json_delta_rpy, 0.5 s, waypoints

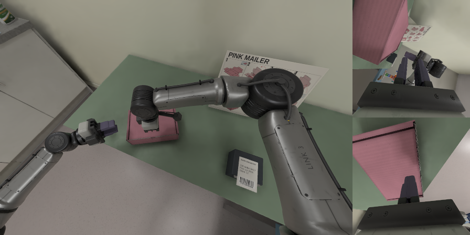R 428 95 144, 0 0 -100, -99 -13 0, 0. L 421 264 151, 42 -90 -12, 30 1 95, 20. Base. Head 0 62. Camera 224 0 602, 47 0 -88, 0 -100 0

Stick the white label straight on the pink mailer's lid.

{"right": {"position": {"x": 0.1, "y": 0.1, "z": 0.1}}, "left": {"position": {"x": 0.2, "y": 0.1, "z": -0.3}, "rotation": {"roll": -0.1, "pitch": 0.0, "yaw": 0.0}}, "base": {"forward": -22.5, "left": 8.6, "turn_left": -2.0}, "head": {"pan": 0.2, "tilt": 0.0}}
